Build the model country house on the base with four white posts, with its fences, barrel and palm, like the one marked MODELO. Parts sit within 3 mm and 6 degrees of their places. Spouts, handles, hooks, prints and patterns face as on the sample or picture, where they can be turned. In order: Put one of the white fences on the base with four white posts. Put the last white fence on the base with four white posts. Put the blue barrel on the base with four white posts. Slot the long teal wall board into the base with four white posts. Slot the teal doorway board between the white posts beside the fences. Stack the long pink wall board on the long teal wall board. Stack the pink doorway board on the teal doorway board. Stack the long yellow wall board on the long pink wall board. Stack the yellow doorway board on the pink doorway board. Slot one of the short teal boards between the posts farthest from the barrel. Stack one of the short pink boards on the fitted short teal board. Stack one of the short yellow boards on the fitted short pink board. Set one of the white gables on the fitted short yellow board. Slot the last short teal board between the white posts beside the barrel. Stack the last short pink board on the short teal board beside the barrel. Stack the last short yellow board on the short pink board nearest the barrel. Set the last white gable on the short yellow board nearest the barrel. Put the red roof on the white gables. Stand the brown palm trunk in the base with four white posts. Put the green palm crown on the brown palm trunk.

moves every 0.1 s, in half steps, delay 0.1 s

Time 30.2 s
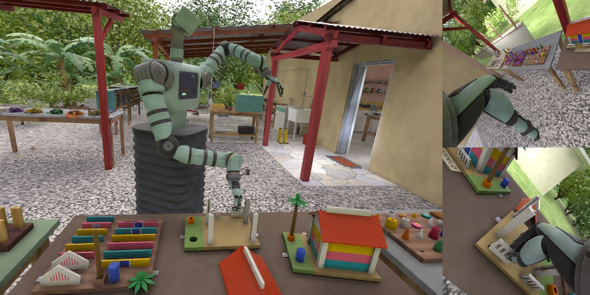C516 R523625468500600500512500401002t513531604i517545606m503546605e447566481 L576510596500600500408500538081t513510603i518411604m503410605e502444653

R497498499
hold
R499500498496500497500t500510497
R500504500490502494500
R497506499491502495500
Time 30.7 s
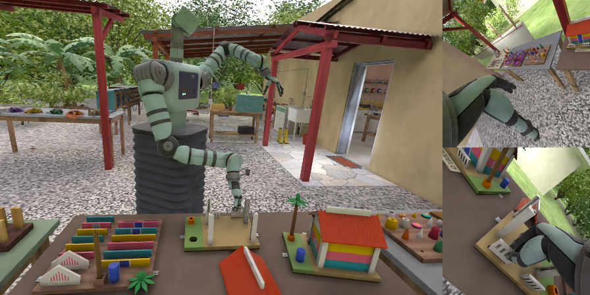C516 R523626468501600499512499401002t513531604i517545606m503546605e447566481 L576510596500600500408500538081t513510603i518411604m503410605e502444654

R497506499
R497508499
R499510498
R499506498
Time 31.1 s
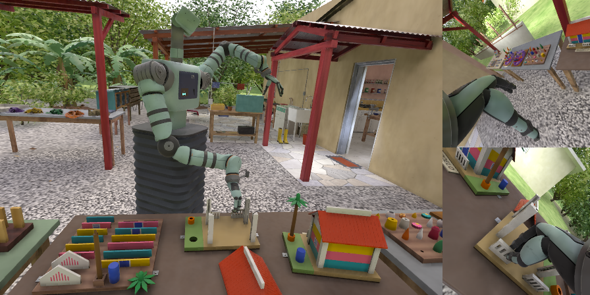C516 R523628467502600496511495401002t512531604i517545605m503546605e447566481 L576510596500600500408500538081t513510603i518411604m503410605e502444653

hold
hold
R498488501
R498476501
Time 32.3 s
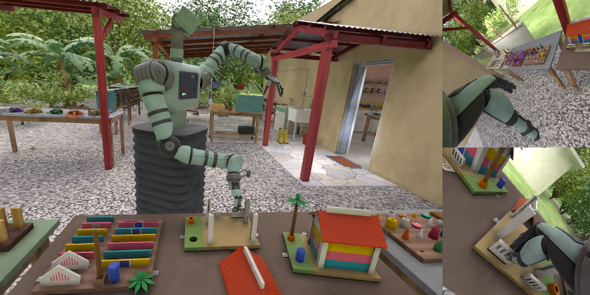C516 R523627467501600496508496400002t512531604i517545605m503546605e448566483 L576510596500600500408500538081t513510603i518411604m503410605e502444653

R497510499
R497506499
hold
hold
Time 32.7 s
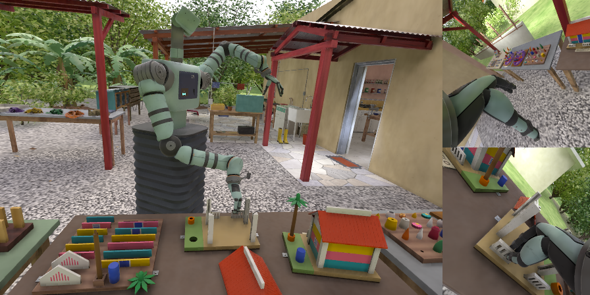C516 R523629467501600496508496400002t512531604i517545605m503546605e449565483 L576510596500600500408500538081t513510603i518411604m503410605e502444653

hold
R499504498503502501500
R499510498504502500500t502508498i500495498m500497499
Rt501503499i500498499m500499499
R498498501t500499500i500501500m500501500
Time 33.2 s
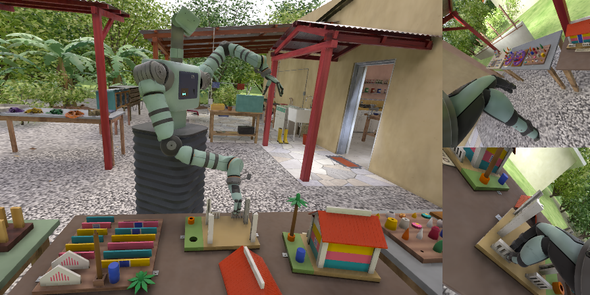C516 R523630467500600498507498400002t512531604i517545605m503546605e450565483 L576510596500600500408500538081t513510603i518411604m503410605e502444653

Rt500499500i500501500m500502500
Rt500498500i500502500m500502500
Rt500498500i500503500m500503500
Rt500494500i500508500m500506500
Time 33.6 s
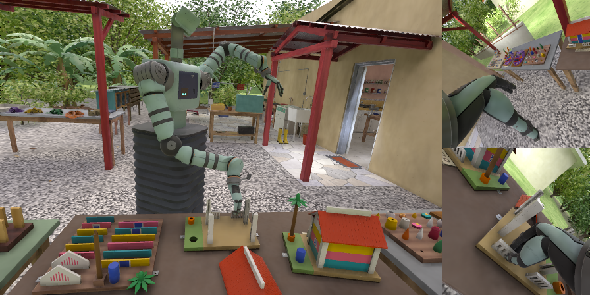C516 R523630467500600498507498400006t512529604i517547606m503548605e450565483 L576510596500600500408500538081t513510603i518411604m503410605e502444653

Rt500496500
Rt501497500
R497496499t501500500i500502500
R497476499t501495500i500506500m500506501
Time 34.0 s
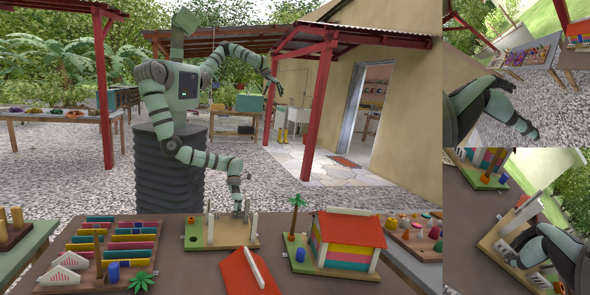C516 R523630467500600498507498400017t512524604i517554606m503554605e450565483 L576510596500600500408500538081t513510603i518411604m503410605e502444654

R496452497t500489500i500511500m500511501e486504493
R490428494500498500500t500488500i500512500m501512500e476506491
R484408485i500508500e471508496
R469408472e463508496
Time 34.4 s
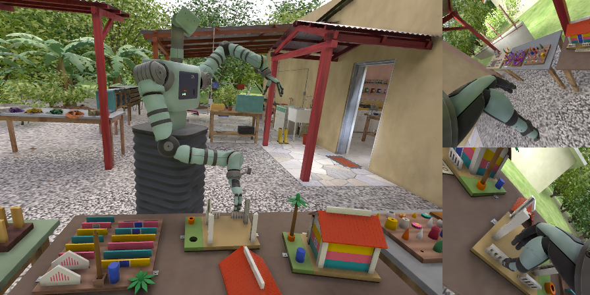C516 R522618466501600498508498400037t513515605i517565606m503564605e445567482 L576510596500600500408500538081t513510603i518411604m503410605e502445654

R454418458e455508490
R439438445500498500500e446506479
R428460437e435502471
R423478430501500502500e429496463
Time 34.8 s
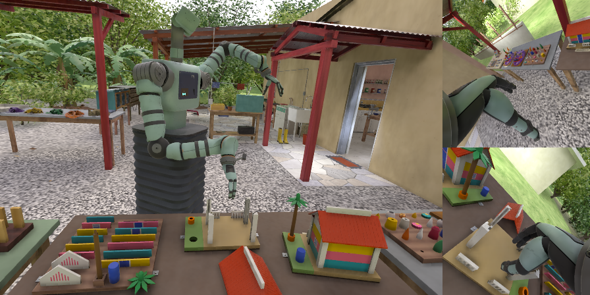C516 R513604458501600499509499400042t513512604i517567606m504567605e436568479 L576510596500600500408500538081t513510603i518411604m503410605e502444653

R422490429501500502500e427490457
R422496429e423484454
R420500429e421478455
R420502429500498500500e422470457
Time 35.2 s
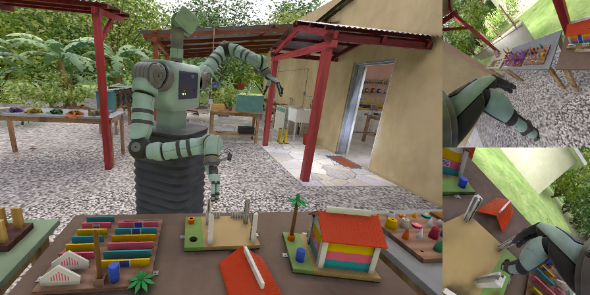C516 R495601441501600499510499400042t513512604i517567606m504567605e415564467 L576510596500600500408500538081t513510603i518411604m503410605e503444653

R421504431e423464459
R421506431e427458462
R423506430e430454464
R422506429e434450467
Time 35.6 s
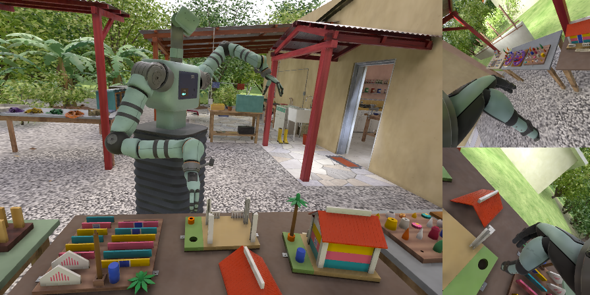C516 R479602427501600500511499401042t513512604i517567606m504567605e402558461 L576510596500600500408500538081t513510603i518411604m503410605e503444653

R421508431501500502500
R421510431
R423510430500498500500
R424510432e456448481
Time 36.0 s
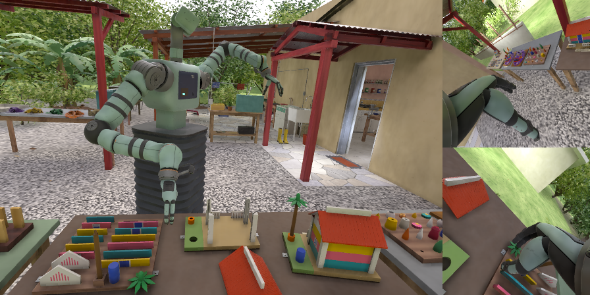C516 R460605410500600500511500401042t513512604i517567606m504567605e386544454 L576510596500600500408500538081t513510603i518411604m503410605e503444653

R422510433e463450482
R424514432e471458485
R424518432
R428528437
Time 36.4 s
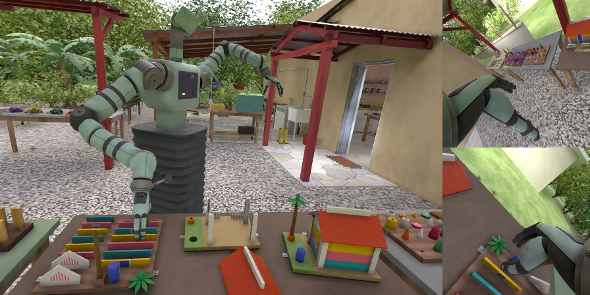C516 R445608396500600500512500401042t513512604i517567606m504567605e380536450 L575510596500600500408500538081t513510603i518411604m503410605e503444653

R434538440500498500500
R452542459
R475540481
R490526494
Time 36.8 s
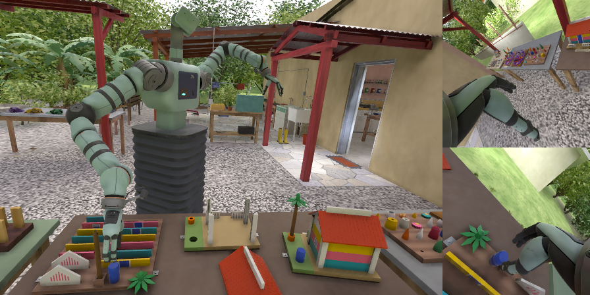C516 R431618383500600501513501401042t513512604i517567606m504567605e381535449 L575510596500600500408500538081t513510603i518411604m503410605e502445653

R497508499
hold
hold
hold
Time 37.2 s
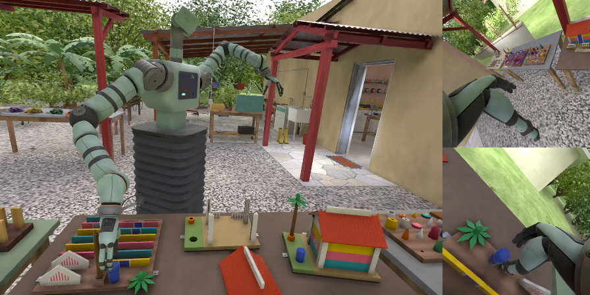C516 R430620383500600500513500401042t513512604i517567606m504567605e382536449 L576510596500600500408500538081t513510603i518411604m503410605e502445653

hold
R501514502
R504530503t500504500i500497500m500498500
R504534503t500506500i500495500m500495500
R502528504i500495500
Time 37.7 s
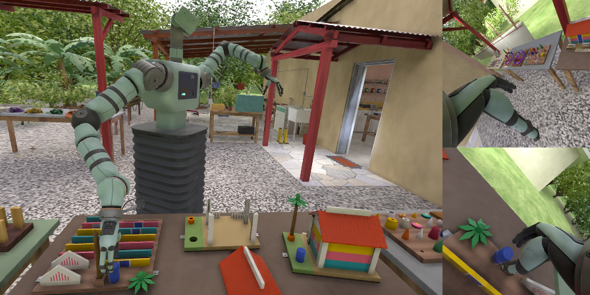C516 R431625383500600500513500401039t513514604i517566606m504566605e385540450 L575510596500600500408500538081t513510603i518411604m503410605e502445653

R501518502t500505500i500494500m500495500
R498506501t500504500i500494500m500495500
Rt500504500i500494500m500495500
Rt500504500i500494500m500495500
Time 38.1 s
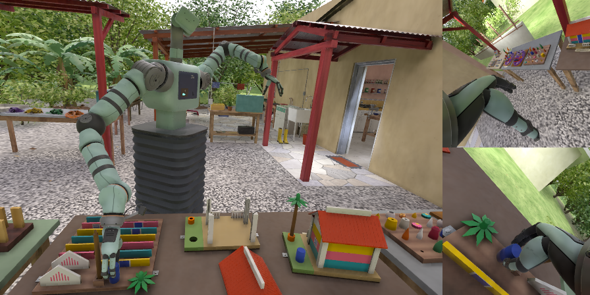C516 R431629383500600500513500401028t513519605i517559606m504560605e387542450 L576510596500600500408500538081t513510603i518411604m503410605e502445653

Rt500499500i500499500m500495500
Rm500495500
Rt500505499i500495499m499500500
Rt501511498i500492498m500500499
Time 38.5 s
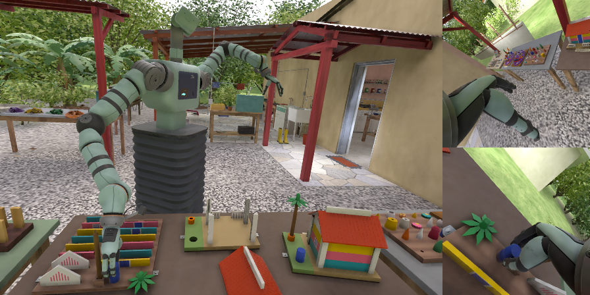C516 R431629383500600500513500401026t513518605i518557606m504555605e387542450 L576510596500600500408500538081t513510603i518411604m503410605e502445653

hold
Rm500499499
R501494502
R501490502
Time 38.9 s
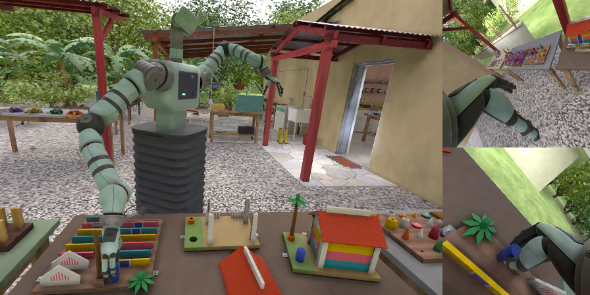C516 R431629383500600500513500401023t513520605i518556606m504556605e387542450 L576510596500600500408500538081t513510603i518411604m503410605e502445653

R502474499500490500500
R504460500500478500500t501510498
R512456503500470500500
R521456503500466500500i499493498m500498500e489444468
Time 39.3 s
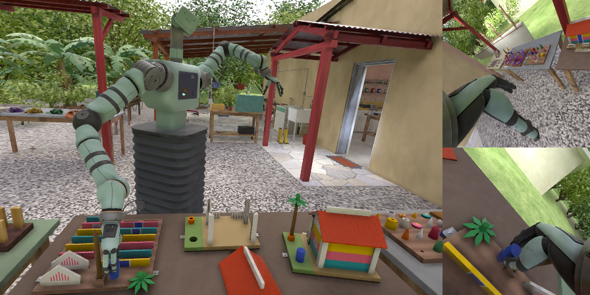C516 R431624383500600500521500402023t513520605i518556606m503556605e384537449 L576510596500600500408500538081t513510603i518411604m503410605e502445653

R535458503500462500500t501511498i499492498e502442462
R546462503500462500500t501512497m500497499
R557464504502464499500i500491498
R567466506502464499500
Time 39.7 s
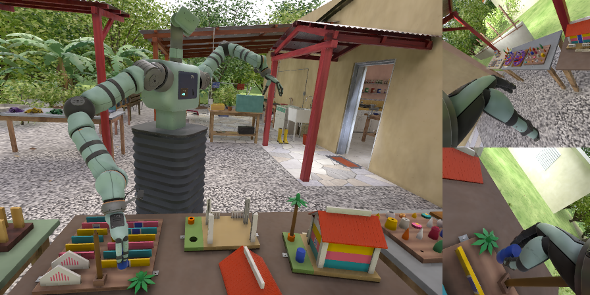C516 R440615384500600500550500413023t512521605i517556606m503556605e385524439 L575510596500600500408500538081t513510603i518411604m503410605e502445653

R579470507500462500500
R586472508500462500500
R585474511502464499500
R581478513502464499500
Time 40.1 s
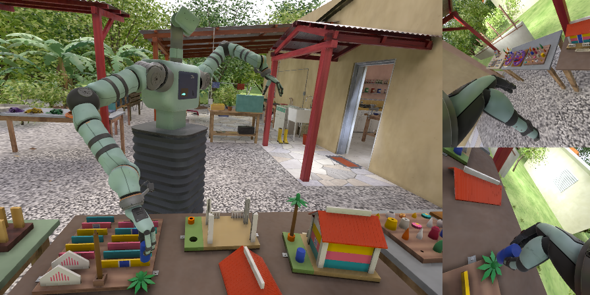C516 R458609385499600500572500431023t512521604i518556606m503556605e397517431 L576510596500600500408500538081t513510603i518411604m503410605e502444653

R571480515502464499500
R560480518500466500500
R551480523500466500500
R547482529500464500500
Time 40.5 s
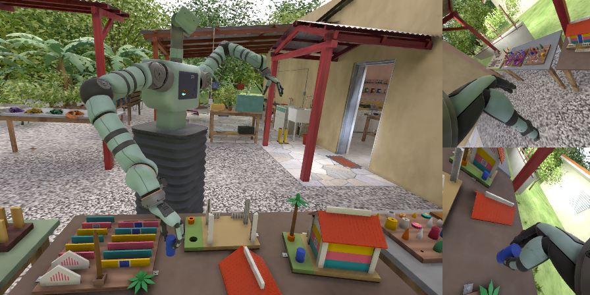C516 R473606388500600500588500452023t512521604i518556606m503556605e409510426 L576510596500600500408500538081t513510603i518411604m503410605e503444653

R543482535501462497500
R535484541501462497500
R527484543500462500500
R521486545500462500500
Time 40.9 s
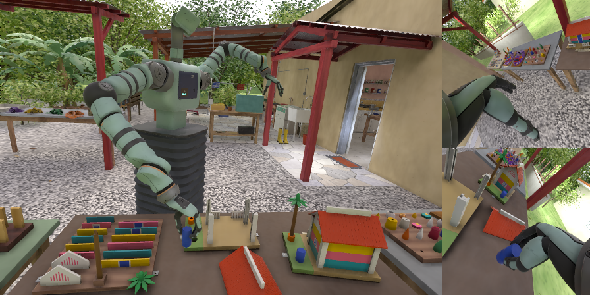C516 R482603395500600500598500479023t512521604i518556606m503556605e408515427 L576510596500600500408500538081t513510603i518411604m503410605e502445653

R513488551500462500500
R505486557500462500500e492498502
R497488559500464500500e489494501
R492492562502464499500e488500503
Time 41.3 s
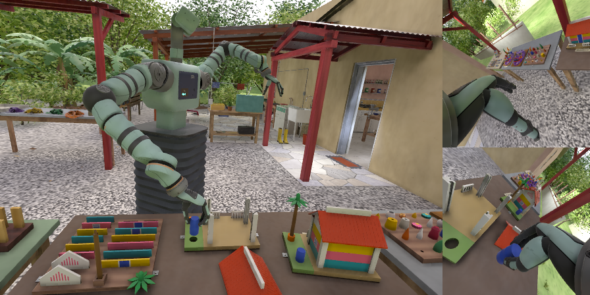C516 R485601405500600500600500505023t512521604i518556606m503556605e407516428 L576510596500600500408500538081t513510603i518411604m503410605e503444653

R492498559502462499500
R493506554500462500500
R492516548500468500500
R492524544502472499500
